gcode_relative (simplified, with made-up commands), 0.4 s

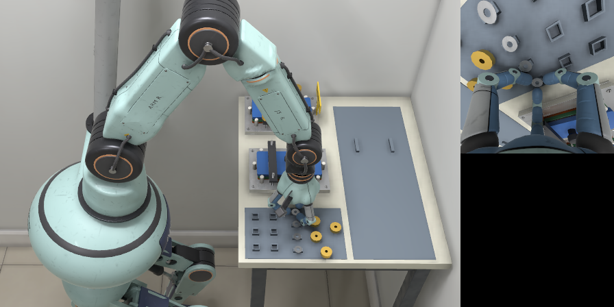R 352 -19 5, 0 0 -100, -49 87 0, 21, tips 0 -18 132, 16 9 133, -16 9 132. Base. Camera 194 -843 1209, 0 64 -77, 100 -1 -1

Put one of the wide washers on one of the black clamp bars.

G91 G1 X0.0 Y0.0 Z0.0 A0.0 B0.0 C0.0 S8.4
M100 (thumb) 0.0 3.7 0.0
M100 (index) -1.8 -1.6 -0.3
M100 (middle) 4.0 -3.2 0.1
